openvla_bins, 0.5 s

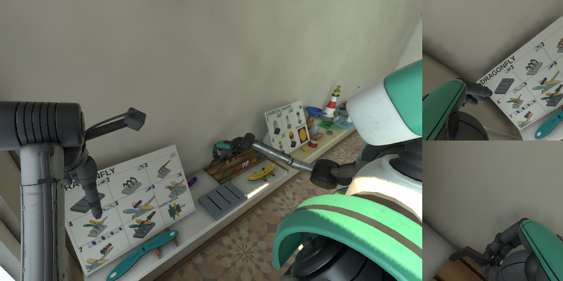R 35 91 1016, -22 73 65, -71 -58 40, 1, tips 15 39 125, 23 56 126, 6 55 126, -9 40 58, -21 40 53. L -240 102 381, -4 86 51, 63 42 -65, 96, tips 15 12 123, 21 -106 124, 4 -106 125, -13 -107 122, -28 -104 102. Base. Camera 1498, 4 -86 -51

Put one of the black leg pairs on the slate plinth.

125 145 84 126 73 84 0 128 128 128 128 128 128 128 128 128 127 129 127 128 129 127 128 128 128 128 128 128 255 128 128 128 128 128 128 128 128 128 128 128 128 128 128 128 128 128 128
